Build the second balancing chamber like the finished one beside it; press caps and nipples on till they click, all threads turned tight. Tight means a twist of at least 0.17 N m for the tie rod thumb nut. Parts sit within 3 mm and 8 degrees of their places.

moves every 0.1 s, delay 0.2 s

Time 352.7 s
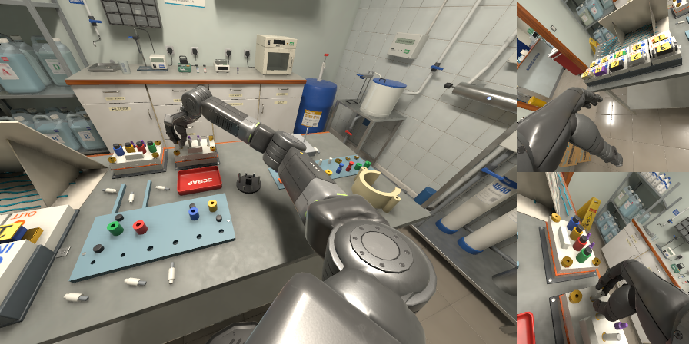C541 R430597397493599510412489545018t515530624i523563625m506562625r490542560l478541554e523569349 L371538169500600500574500433096t515512623i521394624m504394625r487393622l472396602e429541113 E452538

Ri500498500r500500502l500500502
Rr500500502
Rr500500502l501500502
Rr500500502
Rl501500502
Rr500499501
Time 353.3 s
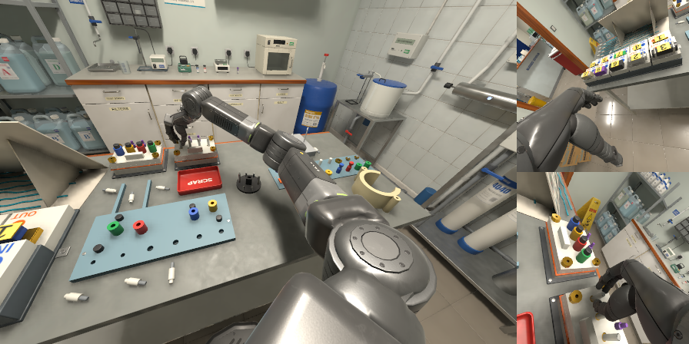C541 R430596397493599511412489545018t515531624i523563625m506563625r490542563l478540558e523569349 L371538169500600500574500433096t515512623i521394624m504394625r487393622l472396602e429541113 E452538

R501497500r500499501
R501485498l500499501
R500474492t500497500i500503500m500503500r500499501
R500475476499500500500t500491500i500509500m500509500
R501484459t500491500i500509500m500509500
R501492450498500499500t500493500e513499502
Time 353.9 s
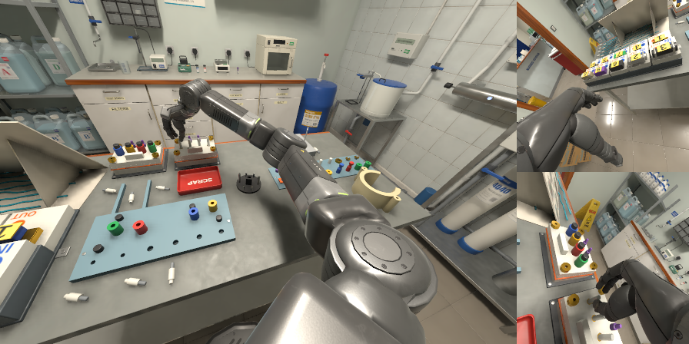C541 R429590395492599510412489545020t515529624i523565625m506565625r490541566l478539560e523567349 L371538169500600500574500433096t515512623i521394624m504394625r487393622l472396602e429541113 E452538

R501497447
R501499447498500499500
R500500446498500499500
R500500447497500499500
R500500447
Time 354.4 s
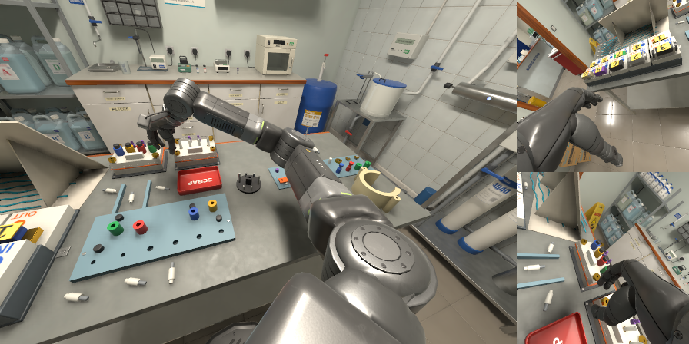C541 R429587368493599508411490546037t515521624i523572625m506573625r490540566l478539560e528567350 L371538169500600500574500433096t515512623i521394624m504394625r487393622l472396602e429541113 E452538

R500500447498500499500
R500499447498500498500e486498498
R500499447498500498500e484497498
R500500448498500499500
R500505449497500499500
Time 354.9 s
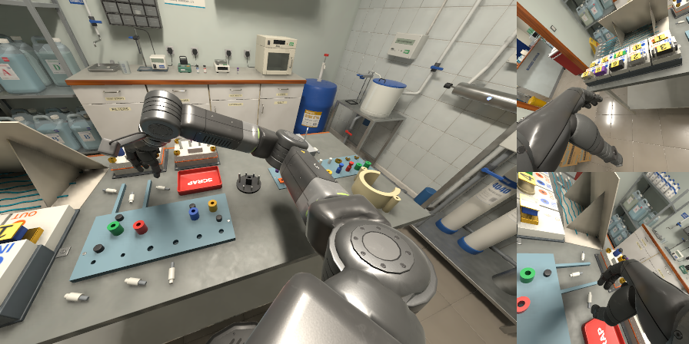C541 R429587340495600505412494546037t515521624i523572625m506573625r490540566l478539560e524568349 L371538169500600500574500433096t515512623i521394624m504394625r487393622l472396602e429542113 E452538

R500511451
R500524460498500499500
R501534471
R501534484
R501527494
